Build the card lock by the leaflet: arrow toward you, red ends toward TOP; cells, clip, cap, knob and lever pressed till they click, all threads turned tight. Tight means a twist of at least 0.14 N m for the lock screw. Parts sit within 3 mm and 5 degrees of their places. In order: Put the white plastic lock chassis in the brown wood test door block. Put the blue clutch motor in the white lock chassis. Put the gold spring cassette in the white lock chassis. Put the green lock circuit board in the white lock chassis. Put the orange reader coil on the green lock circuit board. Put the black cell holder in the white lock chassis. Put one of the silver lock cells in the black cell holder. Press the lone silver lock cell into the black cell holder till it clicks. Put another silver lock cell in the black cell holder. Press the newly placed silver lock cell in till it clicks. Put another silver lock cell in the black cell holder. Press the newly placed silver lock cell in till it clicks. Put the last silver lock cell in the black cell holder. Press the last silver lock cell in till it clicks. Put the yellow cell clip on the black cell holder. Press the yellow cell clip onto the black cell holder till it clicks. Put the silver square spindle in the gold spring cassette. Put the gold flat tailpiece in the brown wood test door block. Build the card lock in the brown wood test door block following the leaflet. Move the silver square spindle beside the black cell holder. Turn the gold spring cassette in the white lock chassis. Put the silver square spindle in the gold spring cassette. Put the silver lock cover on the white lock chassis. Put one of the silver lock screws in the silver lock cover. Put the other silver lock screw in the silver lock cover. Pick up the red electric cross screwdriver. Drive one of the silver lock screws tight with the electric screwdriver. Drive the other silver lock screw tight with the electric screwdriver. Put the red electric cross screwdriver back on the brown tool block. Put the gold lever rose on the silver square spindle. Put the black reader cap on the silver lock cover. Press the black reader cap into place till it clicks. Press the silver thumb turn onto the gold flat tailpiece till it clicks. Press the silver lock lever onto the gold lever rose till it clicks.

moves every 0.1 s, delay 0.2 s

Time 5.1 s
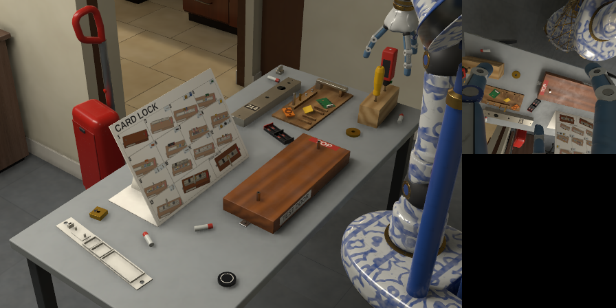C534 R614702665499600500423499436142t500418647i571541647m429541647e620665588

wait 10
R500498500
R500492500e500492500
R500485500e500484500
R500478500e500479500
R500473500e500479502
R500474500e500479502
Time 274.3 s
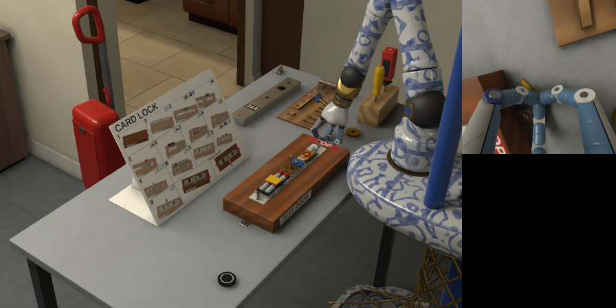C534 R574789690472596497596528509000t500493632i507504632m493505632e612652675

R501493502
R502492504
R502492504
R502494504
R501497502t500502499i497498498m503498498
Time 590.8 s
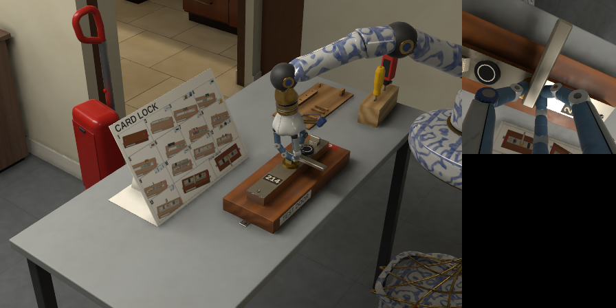C534 R542762631514599499430509429012t500475646i511504643m499505644e609682651

R499506501
R499503501
R499500501
R499497501
R500495501
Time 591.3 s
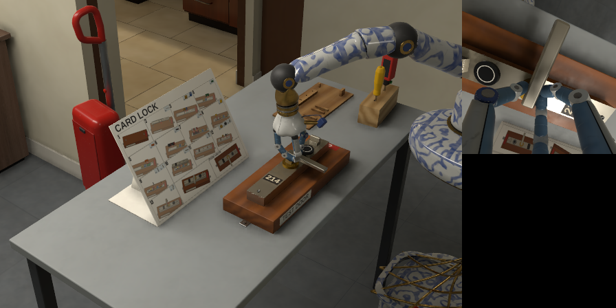C534 R541762631515599499430510429012t500474646i511504643m499505644e609682651

hold
hold
hold
R500500500500500498500
R500501500501500497500
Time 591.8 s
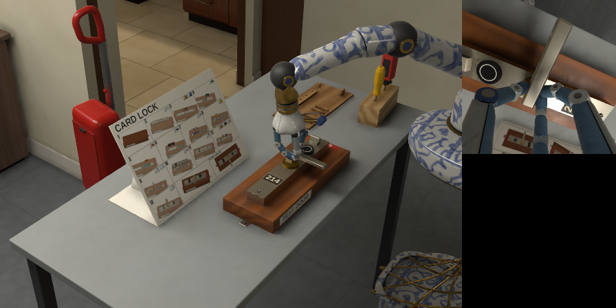C534 R541761631515599499430510429012t500474646i511504643m499505644e610681651

R500504500501500497500
R500506500
R500506500t500530483m509475486
R500508500
hold
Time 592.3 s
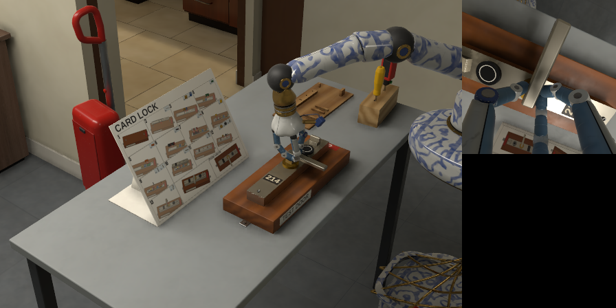C534 R541762631518598500431512429012t500474646i511504643m499505644e608685651

hold
R499506501
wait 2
R498506502498500498500
R498506502496500496500m507476487
R497507503496500494500
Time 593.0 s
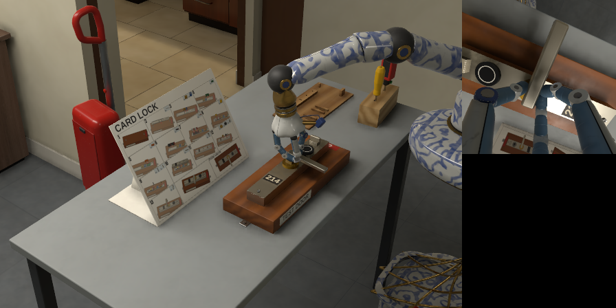C534 R542762631518598500431513429012t500474646i511504643m500505644e607686651

R498507503496500494500
Rt500527487i477490483m522483478
hold
hold
hold
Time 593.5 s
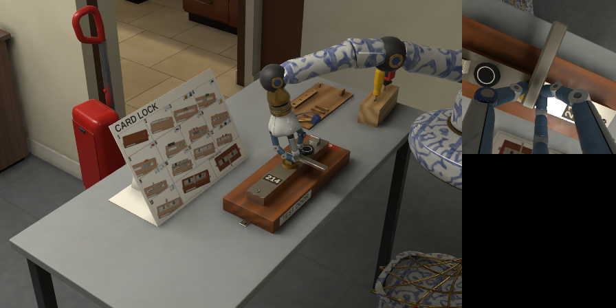C534 R541763631525597494432514428012t500474646i511504643m501505643e604693653

R498506502498500498500i477489484m520482480
R497506502497500497500
R496507503497500497500
R497507503498500497500
hold
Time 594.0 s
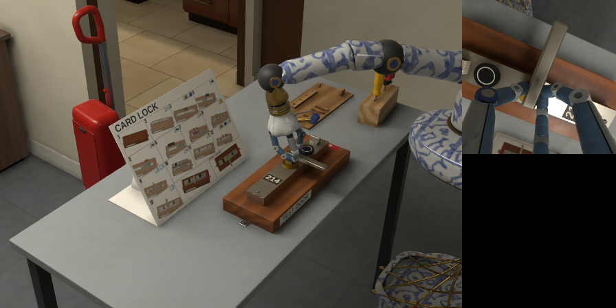C534 R541763631528596492432514428013t500475646i511504643m501505643e602698654

hold
hold
R498504501
R499503501
R499501501
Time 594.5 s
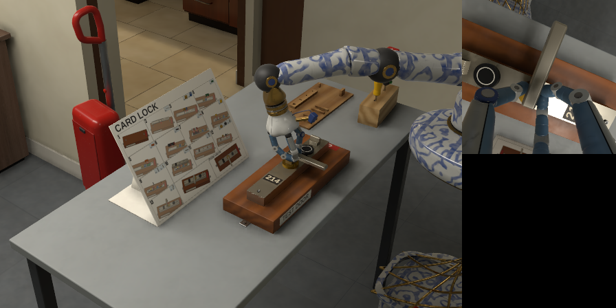C534 R541763631530595491432514428013t500475646i512504643m502505643e602702654

R500500501
R500498500
R500497500500500500500
R500497500m520482479
hold
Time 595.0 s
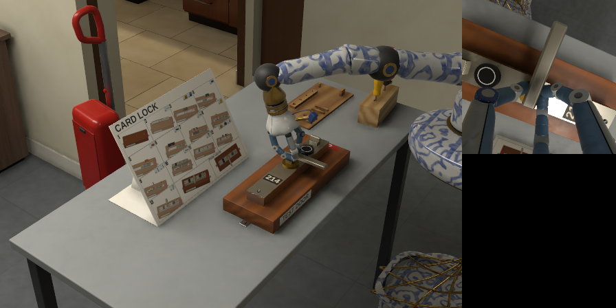C534 R541762631530595491432515428013t500475646i511504643m501505643e602700654

hold
Rt500514495i487494493m511490491
Rt500500499i499500500m501500500
Rt500499500i501500500m499500500
Rt500499499i501501499m499501499
Rt500499499i501501499m499500499
Rt500498499i502501499m498501499
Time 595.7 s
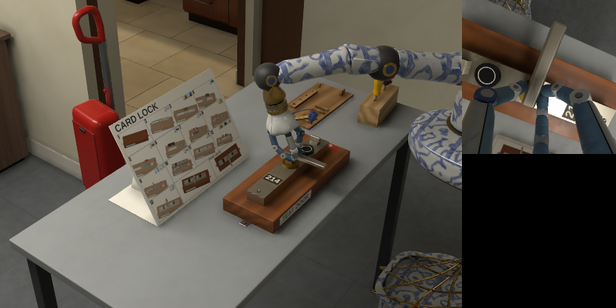C534 R541762631530595491432514428017t500472646i513505644m500507644e602700654

Rt500492500i509506502m486505501
Rt500492501i510507503m476509502
Rt500496501i509507503m476508503
Rt500501501i506505502m486505502
R501494499501500502500t500496500i508506501m489504501
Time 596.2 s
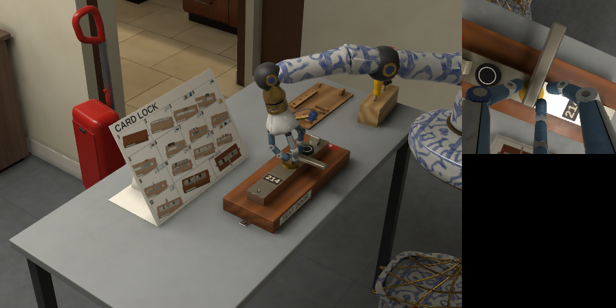C534 R541762631530595491432514428044t500464647i523512646m477515646e602700654

R503484498502500505500t500494500i509506501m492504501
R506473496503500509500t500496500
R508467496503500512500t500501500
R508463496503500513500t500502500e531444494
R508463496503500512500
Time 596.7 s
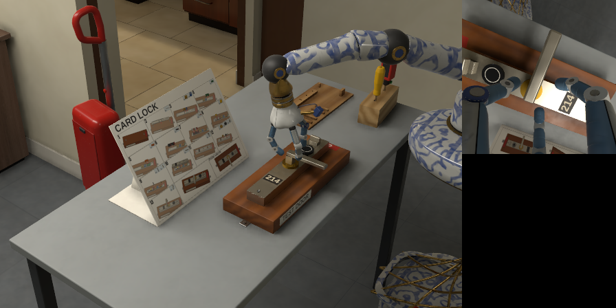C534 R543751630517598495430508429060t500461647i532519647m468519647e609681653

R506466496503500511500
R505472496503500510500
R504480498502500507500
hold
R500498500
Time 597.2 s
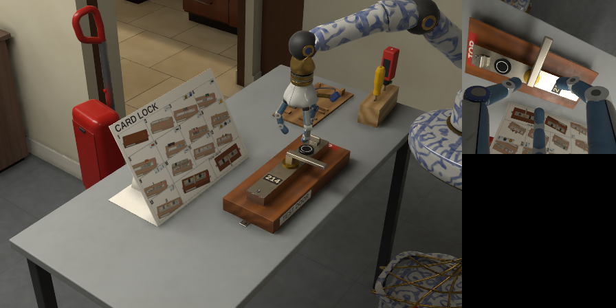C534 R545737628500600499430499429060t500462647i533519647m468519647e622663651

hold
hold
hold
hold
hold
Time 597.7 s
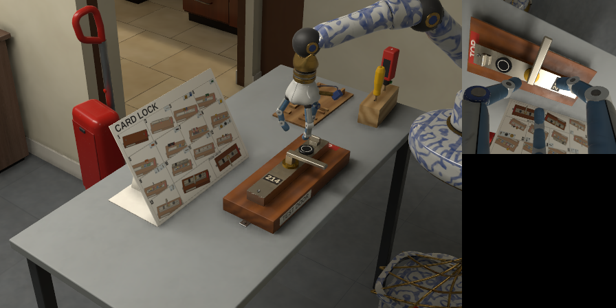C534 R545737628500600499430500429060t500462647i533519647m468519647e623663651

hold
hold
hold
hold
hold
